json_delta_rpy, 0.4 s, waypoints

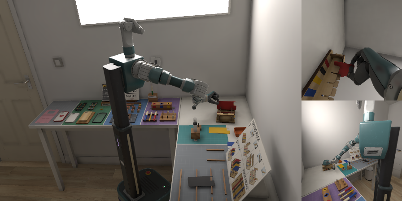R 631 -268 98, 61 -63 -48, 76 63 14, 0, tips 17 35 106, 20 52 108, 6 45 63, -10 42 56, -22 42 51. Base. Camera -796 -1478 1115, 49 74 -46, 80 -59 -11

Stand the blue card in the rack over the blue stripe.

{"arm": {"position": {"x": 0.2, "y": 0.6, "z": 0.2}, "rotation": {"roll": 0.2, "pitch": 0.5, "yaw": 0.0}, "grip": 0.07, "thumb": {"thumb_x": 0.0, "thumb_y": -3.5, "thumb_z": 0.0}, "index": {"index_x": -1.0, "index_y": 10.0, "index_z": 0.0}, "middle": {"middle_x": 0.0, "middle_y": -1.0, "middle_z": 6.0}, "ring": {"ring_x": 0.0, "ring_y": -2.1, "ring_z": 7.6}, "little": {"little_x": 1.0, "little_y": -2.2, "little_z": 6.5}}, "base": {"forward": 0.4, "left": -0.7, "turn_left": 0.0}}
